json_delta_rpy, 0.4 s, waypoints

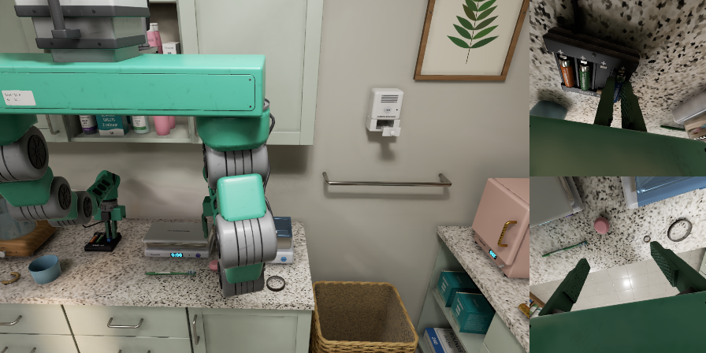R 330 -141 981, 0 0 -100, 0 -100 0, 104. L 492 354 828, -25 0 -97, 1 -100 -1, 12. Base. Camera -618 -317 1668, 90 3 -44, 3 -100 0

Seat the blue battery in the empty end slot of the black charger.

{"right": {"position": {"x": 0.1, "y": 0.1, "z": 0.0}}, "left": {"position": {"x": 3.0, "y": 0.3, "z": -1.6}, "rotation": {"roll": 0.1, "pitch": -3.1, "yaw": 0.0}, "grip": 0.00}}
